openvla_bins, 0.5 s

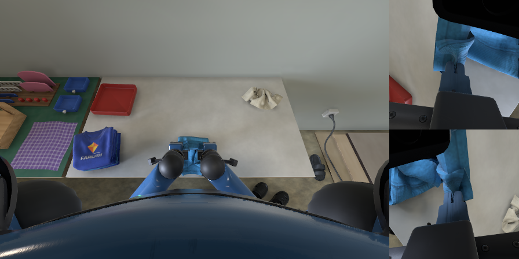R 58 87 711, 1 -12 99, 1 -99 -12, 2. L -71 87 718, 1 -12 99, -1 99 12, 2. Base. Camera 785, 0 -47 -88

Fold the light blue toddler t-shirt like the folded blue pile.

128 167 141 125 128 126 11 126 168 141 125 127 126 11 128 128 128
